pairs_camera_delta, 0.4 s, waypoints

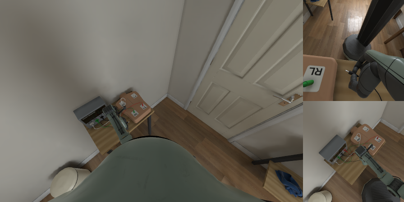R -234 203 930, 3 12 99, 34 93 -12, 0, tips 22 45 128, 25 68 130, 8 53 76, -14 51 67. Base. Camera 918, 0 -60 -80

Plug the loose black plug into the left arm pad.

position x=-2 y=-49 z=-32 rotation rx=+5.9 ry=-12.6 rz=+19.3 grip=+1 thumb thumb_x=+4 thumb_y=+23 thumb_z=-15 index index_x=+5 index_y=-22 index_z=-15 middle middle_x=+0 middle_y=+0 middle_z=+0 ring ring_x=+0 ring_y=+0 ring_z=+1 | base forward=+0 left=+0 turn_left=+0.0
